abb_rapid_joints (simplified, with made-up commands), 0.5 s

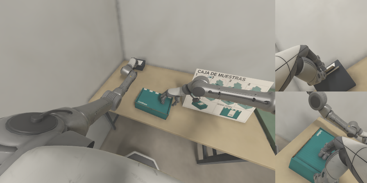R joints 70 53 -83 115 93 -40 -17, 536 -59 876, -10 2 -99, 5 100 1, 49, tips 13 18 134, 25 84 136, 7 83 135, -11 85 131. L joints 44 12 2 42 -10 -1 22, 929 321 871, 73 -1 -68, -68 1 -73, 0, tips 17 -44 133, 25 -57 135, 7 -58 135, -11 -55 131. Torso joints 726. Base. Camera 130 26 1421, 61 22 -76, 33 -94 0
T_ROB_R: MoveAbsJ [70.3,53.0,-82.8,114.8,93.4,-40.1,-16.9], v10, fine, tool0;
T_ROB_R: g_MoveTo 49.4;
T_ROB_R: Set_thumb [13.3,18.1,133.8];
T_ROB_R: Set_index [24.9,83.9,135.6];
T_ROB_R: Set_middle [7.0,83.4,135.4];
T_ROB_R: Set_ring [-11.2,84.6,131.2];
T_ROB_L: MoveAbsJ [43.8,11.9,2.2,41.9,-9.9,-1.0,21.6], v10, fine, tool0;
T_ROB_L: g_MoveTo 0.0;
T_ROB_L: Set_thumb [17.5,-43.5,133.3];
T_ROB_L: Set_index [25.3,-57.4,135.2];
T_ROB_L: Set_middle [6.9,-57.9,134.8];
T_ROB_L: Set_ring [-11.0,-55.0,131.2];
Set_torso [726.1];
Set_base [0.0,0.0,0.0];

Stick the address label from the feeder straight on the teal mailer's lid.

T_ROB_R: MoveAbsJ [70.3,52.6,-83.2,114.4,93.3,-40.5,-16.7], v10, fine, tool0;
T_ROB_R: g_MoveTo 53.5;
T_ROB_R: Set_thumb [13.6,18.0,133.8];
T_ROB_R: Set_index [24.6,84.5,135.6];
T_ROB_R: Set_middle [6.8,90.3,137.8];
T_ROB_R: Set_ring [-11.2,84.0,131.2];
T_ROB_L: MoveAbsJ [38.5,16.8,-5.5,60.5,-7.2,-14.5,27.4], v150, fine, tool0;
T_ROB_L: Set_thumb [15.6,-53.4,130.3];
T_ROB_L: Set_index [23.0,-49.9,132.2];
T_ROB_L: Set_middle [6.5,-55.1,133.4];
T_ROB_L: Set_ring [-11.0,-53.0,130.2];
